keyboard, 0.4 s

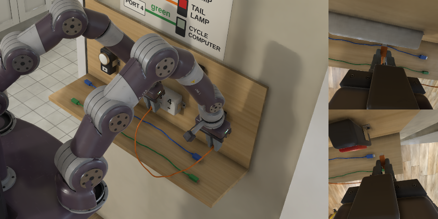R 219 1101 1150, 19 96 21, 76 -1 -65, 13. L 29 1118 1340, 20 95 24, 76 0 -65, 17. Base. Camera 1225, 4 65 76, 100 -6 0

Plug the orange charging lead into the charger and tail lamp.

R> x13 L> d6 w7 x17
